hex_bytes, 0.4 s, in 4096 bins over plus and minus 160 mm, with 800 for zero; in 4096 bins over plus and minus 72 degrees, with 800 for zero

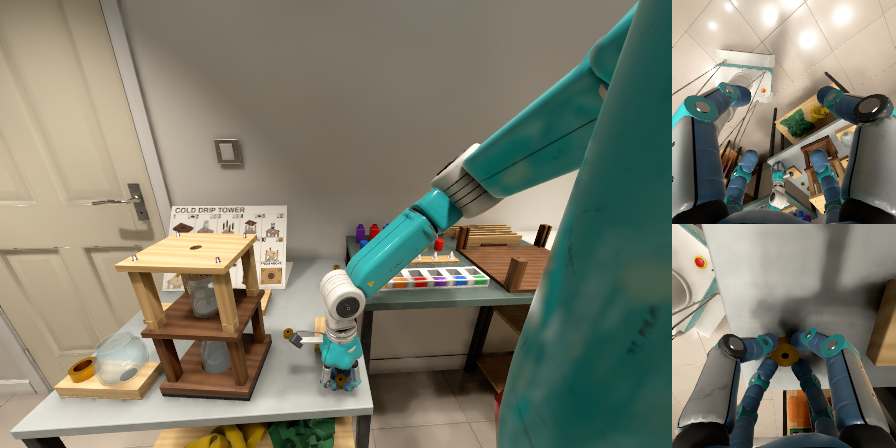R 9 469 334, 0 100 0, 70 0 72, 22, tips 0 -16 124, 18 0 124, 0 19 123, -17 0 124. L -383 -42 -189, 0 100 0, -98 0 -18, 77, tips 0 45 123, 45 0 123, 0 -46 123, -46 0 123. Base. Head -50 20. Camera 485, 0 34 94, 100 0 0

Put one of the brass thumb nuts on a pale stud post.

7FD7FD7C3800800800F9D80094F6D965B8006488006586369AA80064E800800800800800800622800800800800800800800800800800800800800800800800800
